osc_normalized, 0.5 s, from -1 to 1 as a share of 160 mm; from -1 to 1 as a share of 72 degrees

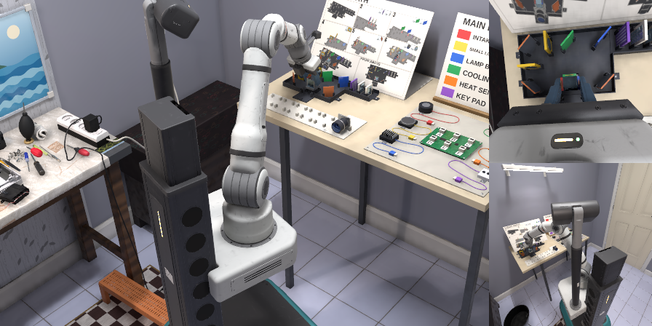R 570 356 848, 42 11 -90, 25 -97 -1, 34. Base. Camera -692 -1308 1968, 41 71 -57, 84 -54 -7

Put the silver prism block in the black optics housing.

[-0.005, 0.003, -0.068, -0.001, -0.003, 0.000, 0.49, 0.000, 0.000, 0.000]
